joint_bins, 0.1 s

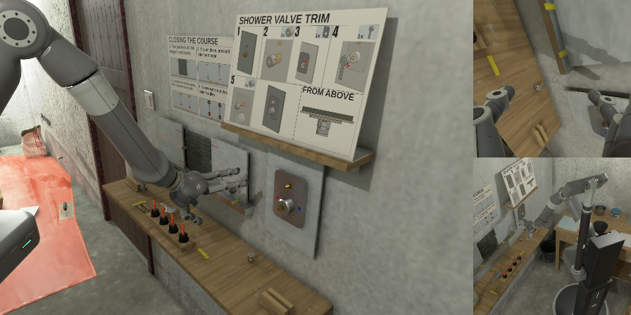R joints -28 29 5 124 -10 -22 34, 578 372 234, 54 49 -68, 72 15 68, 124, tips 0 -75 176, 30 125 157, 0 72 178, -30 125 157. Torso joints 805. Base. Camera 665 -517 749, -2 93 -37, 100 2 0

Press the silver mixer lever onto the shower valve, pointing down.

109 128 118 124 123 146 111 208 128 128 128 128 128 128 128 128 128 128 128 128 128 128 128 128
